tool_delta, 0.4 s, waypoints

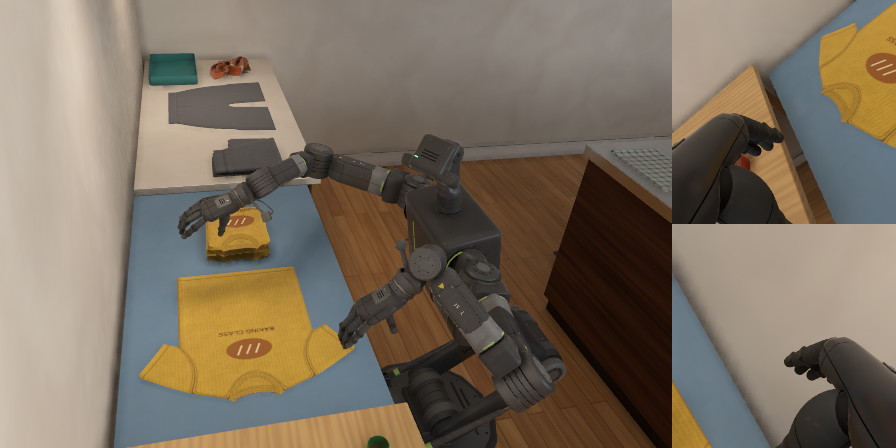R -320 944 1353, -47 88 10, -74 -33 -58, 96, tips 15 -12 123, 21 106 124, 4 106 125, -13 107 122, -28 104 102. L 126 904 943, 0 100 0, 97 0 24, 96, tips 15 12 123, 21 -106 124, 4 -106 125, -13 -107 122, -28 -104 102. Base. Camera 1153, 3 55 84, 100 -6 0

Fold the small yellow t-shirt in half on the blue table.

R488445522541529536500t500500500i500500500r500500500l500500500 L500500500 B500500500
